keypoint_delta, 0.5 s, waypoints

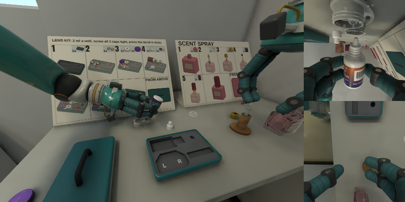R 228 86 181, 0 100 -1, -30 1 95, 32, tips 0 -25 145, 12 24 147, -12 24 147. L 3 150 283, 96 27 11, -11 0 99, 26, tips 0 21 145, 12 -21 146, -12 -21 147. Base. Head -14 26. Camera 216, 0 44 90, 100 0 0

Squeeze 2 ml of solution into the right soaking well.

R500500500501500496499500504t500499500i500500500m500500500 L500500500502500486498500514t500488495i500510497m500511497 E500499
